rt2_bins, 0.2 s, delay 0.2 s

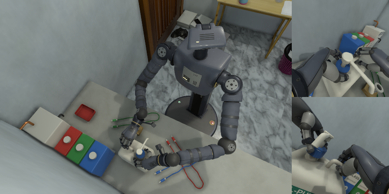R 665 -76 968, 67 11 -73, 72 13 68, 10, tips 14 32 124, 20 57 125, 3 57 126, -12 57 122, -28 54 109. L 653 18 971, -12 -76 -64, -99 17 -1, 65, tips 18 -8 125, 24 -88 126, 6 -88 125, -10 -40 66, -21 -39 60. Base. Camera 750 313 2147, -31 -39 -87, -63 76 -11

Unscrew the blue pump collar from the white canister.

0 128 128 128 128 128 128 255 128 128 128 128 128 128 128 128 128 128 128 128 128 128 128 128 129 128 128 128 128 74 128 128 128 128 128 128 128 128 128 128 128 128 128 128 128 128 128 128
